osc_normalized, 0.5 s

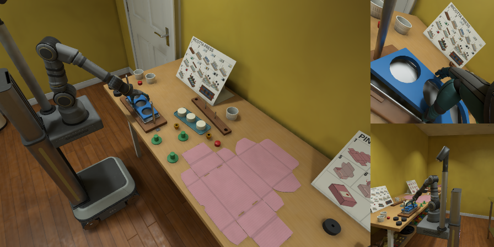R 401 -145 946, 0 4 -100, 100 -9 0, 81, tips -2 0 103, 18 101 97, 3 97 103. Base. Camera 45 -1138 1780, 41 58 -71, 82 -58 0

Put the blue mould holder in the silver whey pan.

[-0.008, -0.005, -0.066, -0.021, 0.019, 0.034, -0.76, 0.000, 0.000, 0.000, 0.000, 0.000, 0.000, 0.000, 0.000, 0.000, 0.000, 0.000, 0.000]
